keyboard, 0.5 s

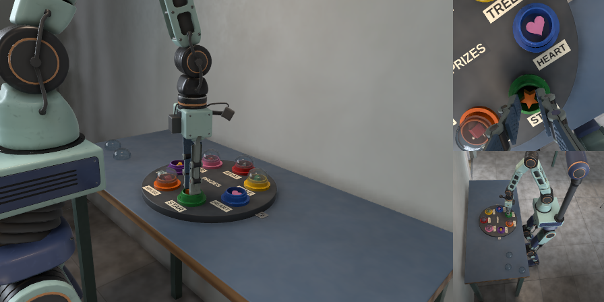R -69 348 765, 0 100 0, 41 0 -91, 27. Base. Camera 412, 1 33 94, 100 -4 0

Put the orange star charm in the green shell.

> r1 z15
